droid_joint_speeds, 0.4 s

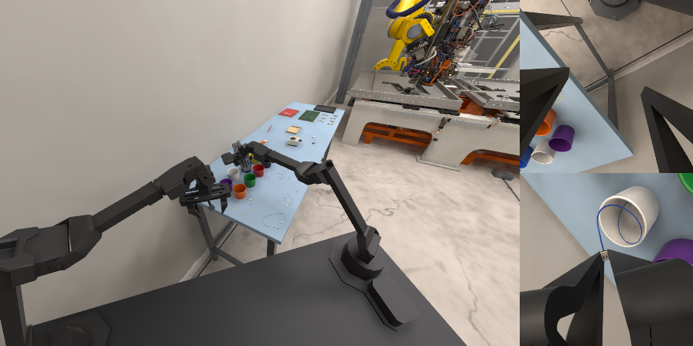R joints 33 44 48 -1 49 -75, 636 -106 123, 55 33 -76, -75 -20 -63, 5. L joints 63 27 55 -1 97 62, 284 31 188, 2 -2 -100, 2 100 -2, 66. Camera -125 -24 668, 75 -22 -63, -28 -96 0

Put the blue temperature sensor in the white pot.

[0.06, 0.04, 0.04, -0.11, -0.18, -1.45, 1.00, 0.00, 0.00, 0.00, 0.00, 0.00, 0.00, 0.00]
